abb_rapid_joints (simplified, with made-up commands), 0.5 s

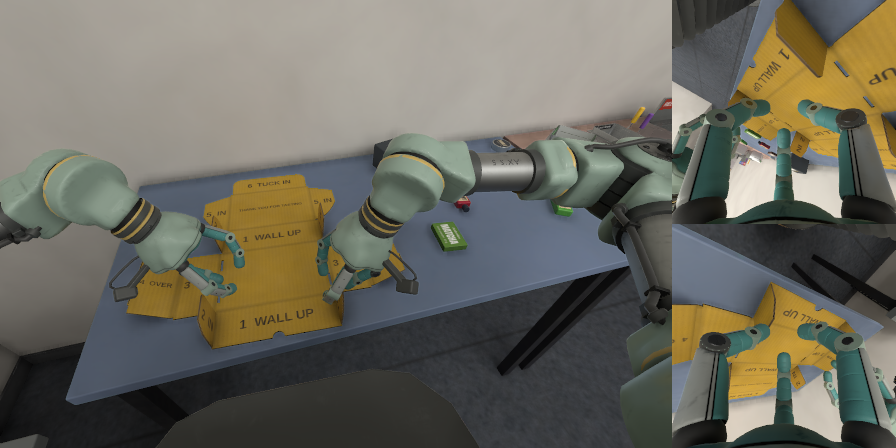R joints 89 42 -86 127 -116 83 152, 408 -73 98, 9 38 -92, -2 92 38, 37, tips 0 -27 146, 23 13 146, -23 13 147. L joints 81 47 -77 113 -103 83 110, 454 104 102, -1 -52 -85, 32 81 -50, 37, tips 0 27 147, 23 -13 147, -23 -13 147. Torso joints 260. Base. Camera 107 -16 520, 71 -14 -68, -19 -98 0
T_ROB_R: MoveAbsJ [89.2,41.9,-86.3,127.5,-116.1,83.0,152.1], v10, fine, tool0;
T_ROB_R: g_MoveTo 37.2;
T_ROB_R: Set_thumb [0.0,-27.0,146.4];
T_ROB_R: Set_index [23.1,12.9,146.3];
T_ROB_R: Set_middle [-22.8,13.1,146.6];
T_ROB_L: MoveAbsJ [80.6,47.0,-76.8,112.9,-103.4,83.0,110.4], v10, fine, tool0;
T_ROB_L: g_MoveTo 37.2;
T_ROB_L: Set_thumb [0.0,26.7,147.1];
T_ROB_L: Set_index [22.9,-13.4,146.9];
T_ROB_L: Set_middle [-22.9,-13.4,146.9];
Set_torso [259.8];
Set_base [0.0,0.0,0.0];

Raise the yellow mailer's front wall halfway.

T_ROB_R: MoveAbsJ [98.9,31.8,-95.9,128.2,-122.5,95.9,157.8], v100, fine, tool0;
T_ROB_R: g_MoveTo 37.3;
T_ROB_R: Set_thumb [0.0,-27.4,146.8];
T_ROB_R: Set_index [22.5,13.4,147.2];
T_ROB_R: Set_middle [-23.0,13.4,147.2];
T_ROB_L: MoveAbsJ [81.7,46.1,-77.6,112.8,-104.7,83.9,110.3], v10, fine, tool0;
T_ROB_L: g_MoveTo 37.7;
T_ROB_L: Set_index [23.2,-13.6,147.0];
T_ROB_L: Set_middle [-23.2,-13.6,147.0];
Set_torso [258.8];
Set_base [0.0,-0.1,0.0];
